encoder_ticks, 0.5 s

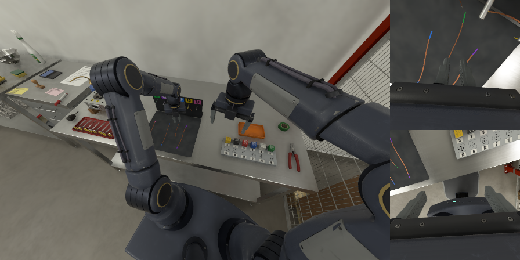R joints -54 29 -11 81 -9 84 46, 374 49 1160, 0 0 -100, 0 -100 0, 110. L joints 10 30 -9 95 -19 51 27, 470 352 939, 0 0 -100, 53 -85 0, 18. Torso joints 541. Camera 40 32 1546, 54 25 -80, 42 -91 0
1431,2383,1925,2969,1946,3008,2573,110,2156,2386,1950,3126,1829,2633,2354,18,541

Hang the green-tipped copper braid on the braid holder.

1430,2383,1925,2969,1945,3007,2573,110,2237,2436,2003,3159,1771,2548,2170,18,541
